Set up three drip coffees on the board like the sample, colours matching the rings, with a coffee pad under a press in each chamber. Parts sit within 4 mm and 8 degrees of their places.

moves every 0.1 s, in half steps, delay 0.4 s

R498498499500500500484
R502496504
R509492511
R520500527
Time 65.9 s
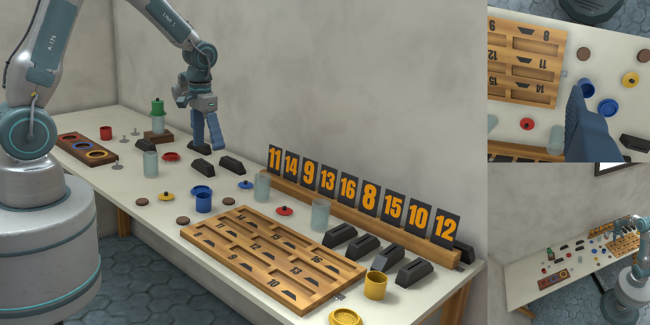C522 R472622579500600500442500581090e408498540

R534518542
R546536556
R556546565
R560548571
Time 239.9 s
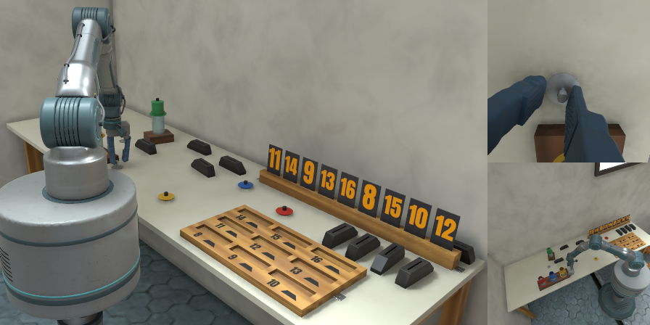C522 R383681685500600499409500458027e389546621

R500496496500500500481
hold
hold
hold
hold
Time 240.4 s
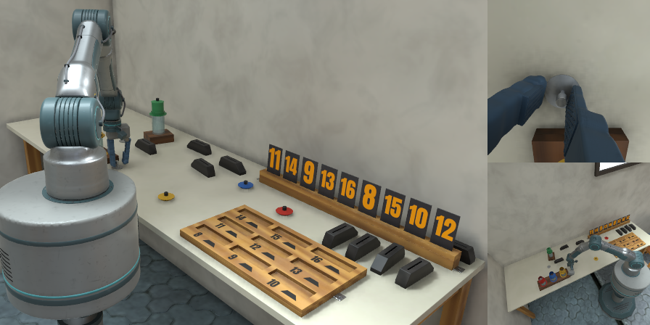C522 R383683685500600499409500458027e389547622

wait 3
R501486498
R501472498
R498452499
R496436498
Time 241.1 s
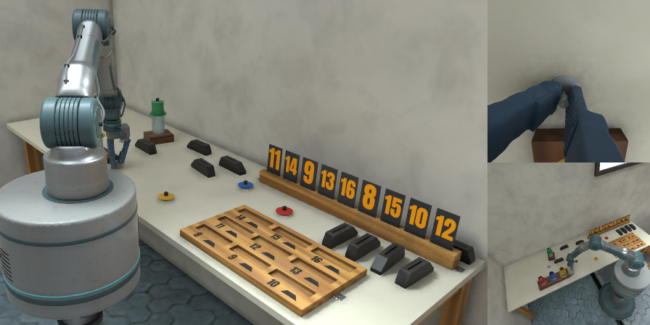C522 R383683685500600499409500458011e389547622

R495414502
R492398503
R485390508
R478392514
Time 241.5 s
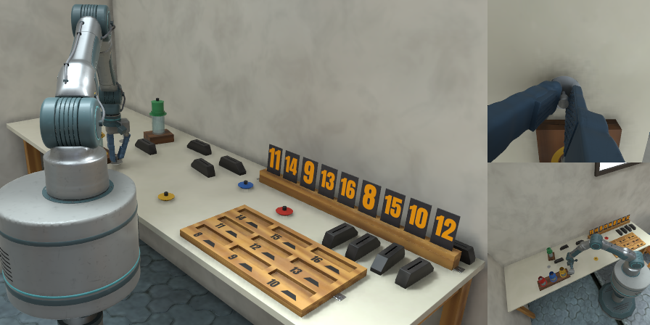C522 R383676685500600499409500458011e389543620

R465402528
R451414539500500500500
R435432549
R425452555
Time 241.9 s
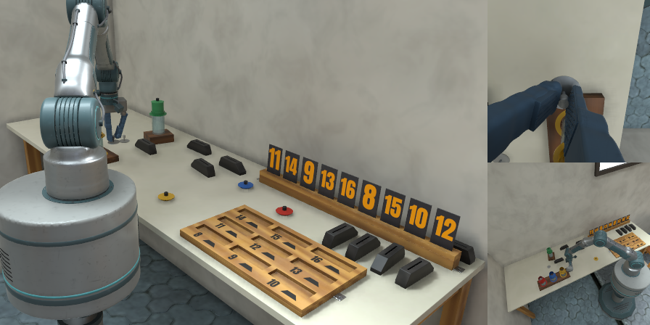C522 R380655686500600500409500458011e389532613

R431476552
R443498541
R467514524
R485522508
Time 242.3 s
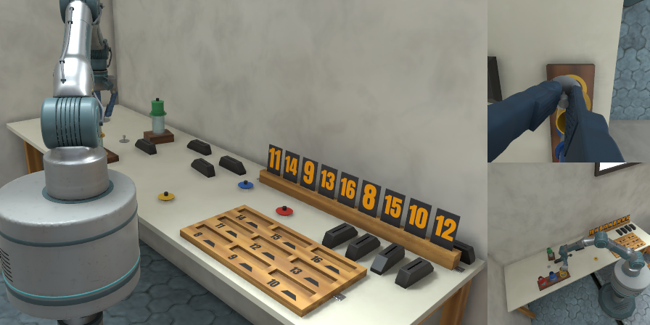C522 R369638696500600500409500458011e385530611

R498514499
hold
hold
hold
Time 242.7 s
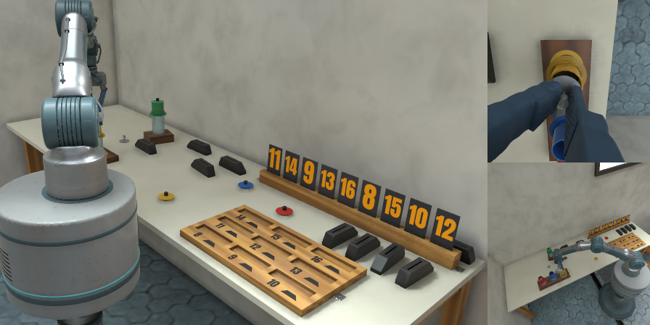C522 R359639704500600499409500458011e379540617

R497508496
R495518496
R497522496
R499516497
R499512497
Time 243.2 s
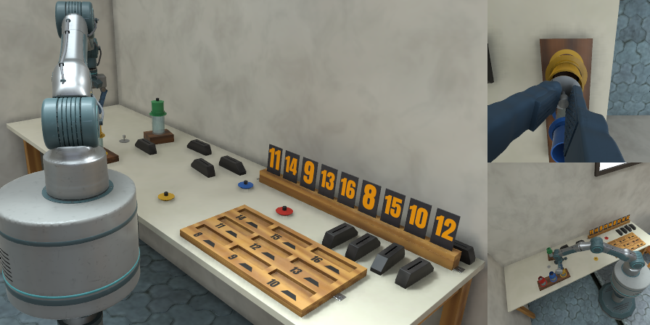C522 R359641704500600500409500458011e379541617

R500508496
R500504496
R499502497
hold
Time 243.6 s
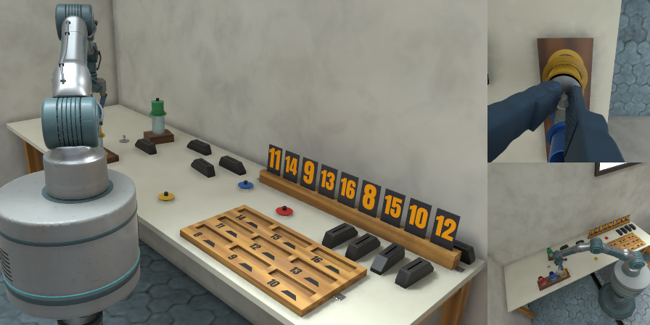C522 R358645704500600500409500458011e378543618

hold
hold
R500496496500500500505
hold
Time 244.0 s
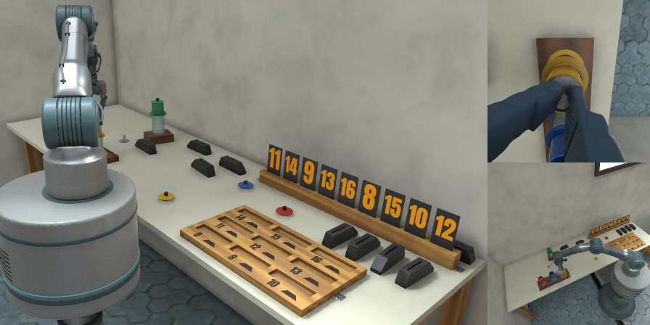C522 R358647704500600500409500458011e378544619

hold
hold
hold
hold
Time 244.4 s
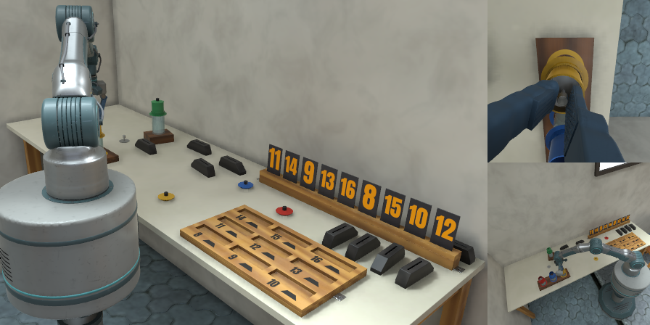C522 R358647704500600500409500458016e378544619

R499484497500500500540
R503470495500500500540
R518458486502500501540
R538458476502500501534
R564474459
R586496445497500501500
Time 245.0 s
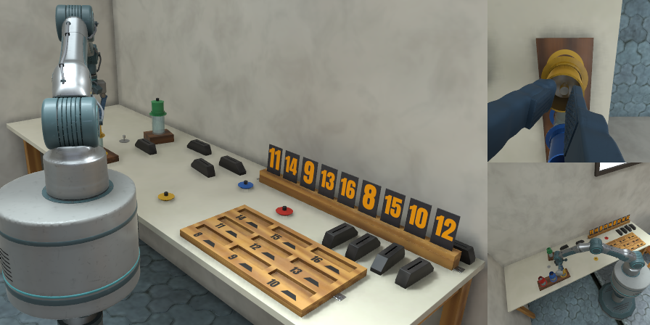C522 R358645704500600499409500458023e378544619

R595510439
R595512439499500502500
R592512440
R592514440499500502500
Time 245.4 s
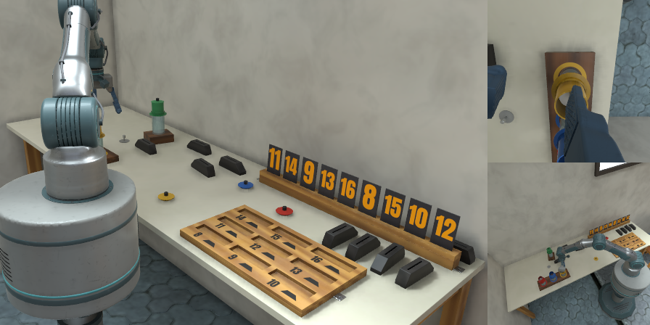C522 R368639698499600500409499458068e383534614

R594514440497500501500
R594514440
R594514440498500499500
R595514438497500501500
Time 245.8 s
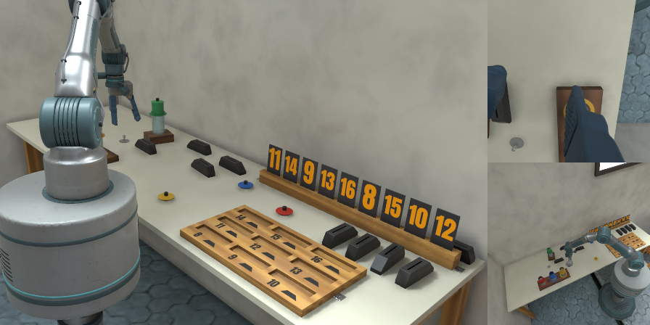C522 R389643685497600500409497458068e393525608

R594514440
R594514440
R594514440500500500500
R594514440499500502500
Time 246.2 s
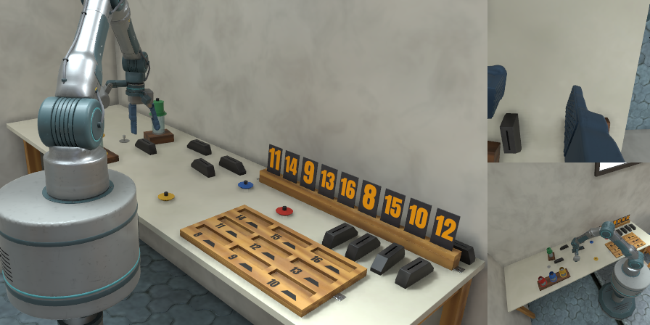C522 R409646673496600498410496458068e403520603

R594514440
R594514440498500499500
R594514439498500499500
R595514440497500501500
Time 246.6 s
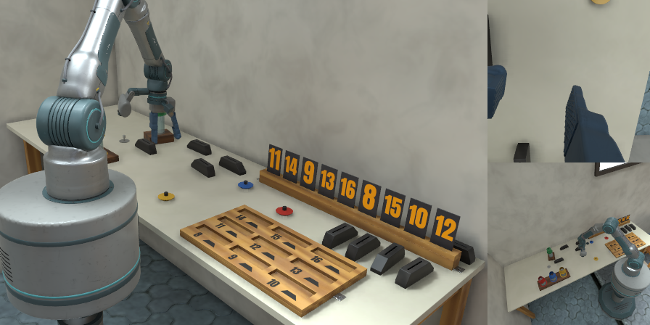C522 R429650660494600498410494457068e414517598

R594514439
R594514439
R593514441498500499500
R594514442
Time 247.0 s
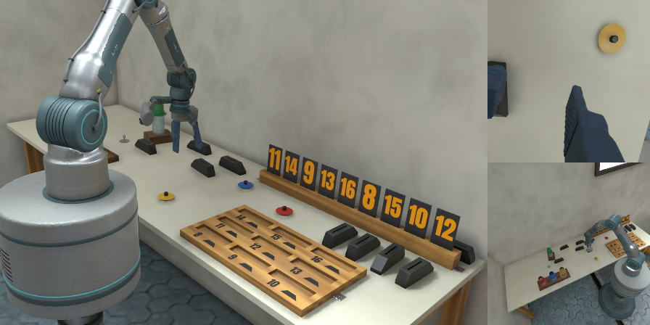C522 R449654648493600497410493457068e426517594

R595514440499500502500
R593516439
R595514440498500499500
R594514441498500499500
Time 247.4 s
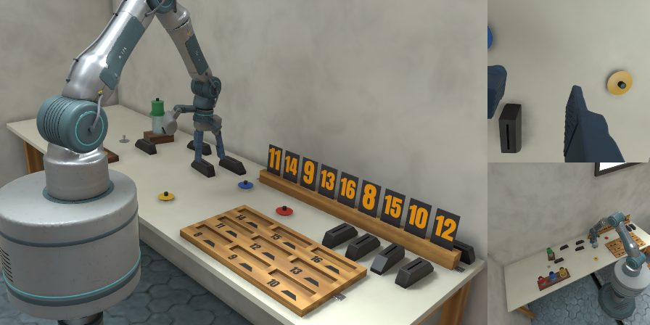C522 R470657636492600497410491457068e438518590

R594514441
R594516441497500501500
R594514441
R594514441
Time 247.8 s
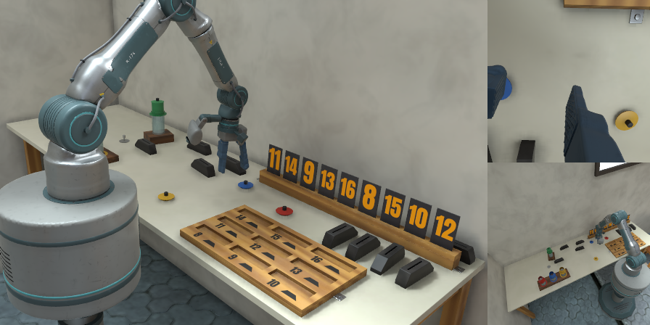C522 R490661623490599496410489457068e451522584

R592516440498500499500
R589520443
R575528454
R555534465500500500500
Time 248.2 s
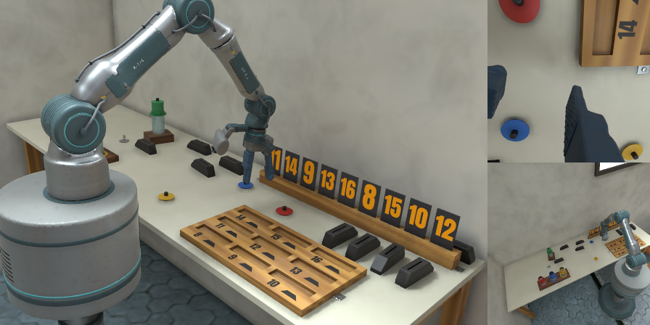C522 R510665611489599495410488457068e463529578

R530534481
R512530492498500499500
R501516498
hold
